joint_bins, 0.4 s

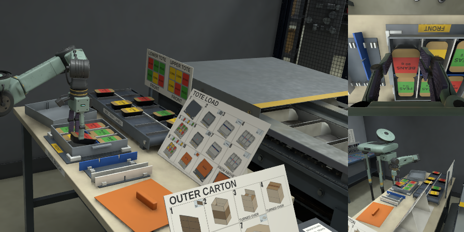R joints -18 111 70 122 -119 -95 -109, 463 -276 919, -1 0 -100, -1 100 0, 58. Torso joints 562. Base. Camera -78 -1677 1549, 54 77 -34, 84 -54 9

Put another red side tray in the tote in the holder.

128 123 137 133 137 134 126 114 128 128 128 128
